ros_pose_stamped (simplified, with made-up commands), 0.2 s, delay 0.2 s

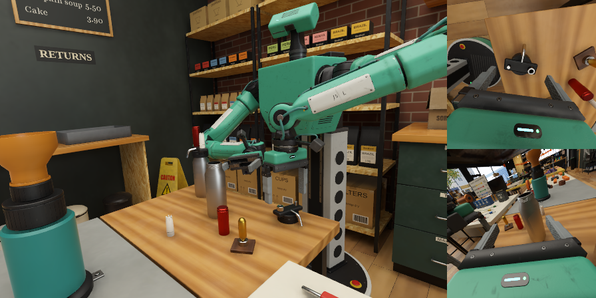R 506 157 120, 85 53 -6, 52 -84 -16, 104. L 449 321 74, 1 -1 -100, 100 -4 1, 110. Base. Camera 908 788 323, -49 -85 -18, -86 51 -6
right_pose: {position: {x: 0.5060, y: 0.1565, z: 0.1200}, orientation: {x: -0.714, y: -0.144, z: -0.640, w: 0.243}}
right_gripper: {position: 0.1040}
left_pose: {position: {x: 0.4495, y: 0.3207, z: 0.0743}, orientation: {x: 0.721, y: 0.693, z: 0.001, w: 0.004}}
left_gripper: {position: 0.1100}
base: {forward: 0.0000, left: 0.0000, turn_left: 0.000}

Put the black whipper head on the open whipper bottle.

right_pose: {position: {x: 0.5075, y: 0.1432, z: 0.0816}, orientation: {x: -0.768, y: -0.175, z: -0.598, w: 0.147}}
left_pose: {position: {x: 0.4495, y: 0.3208, z: 0.0742}, orientation: {x: 0.721, y: 0.693, z: 0.000, w: 0.004}}
base: {forward: 0.0001, left: -0.0001, turn_left: 0.000}
